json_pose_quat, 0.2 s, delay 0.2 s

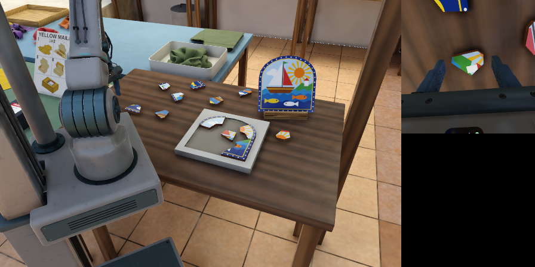R 148 497 43, 0 -1 -100, -82 -57 1, 72. Base. Camera 64 -648 690, 30 73 -62, 91 -41 -3
{"arm": {"position": [0.148, 0.497, 0.043], "rotation": [0.003, 0.886, -0.463, 0.001], "gripper": 0.072}, "base": [0.000, 0.000, 0.000]}

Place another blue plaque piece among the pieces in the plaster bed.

{"arm": {"position": [0.143, 0.502, 0.033], "rotation": [0.002, 0.886, -0.463, -0.001]}}
